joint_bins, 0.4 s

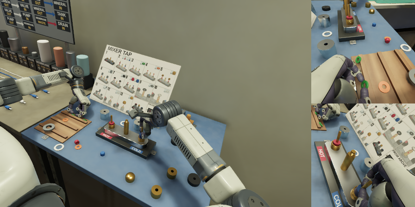R joints 63 43 -63 109 67 -64 23, 538 -75 72, -7 13 -99, 76 65 4, 0, tips 18 37 105, 19 55 108, 7 44 63, -11 42 56, -22 42 51. L joints 66 36 -60 46 106 -110 -60, 532 298 8, -60 4 -80, -7 99 10, 6, tips 17 -32 107, 18 -60 108, 6 -45 63, -10 -43 56, -22 -42 51. Torso joints 641. Base. Camera 38 -308 576, 79 31 -53, 43 -89 12

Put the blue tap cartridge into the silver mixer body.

124 128 127 127 125 132 127 0 128 128 128 128 128 128 128 128 128 128 128 128 128 128 128 128 127 128 127 128 128 127 0 128 128 128 128 128 128 128 128 128 128 128 128 128 128 128 128 128 128 128
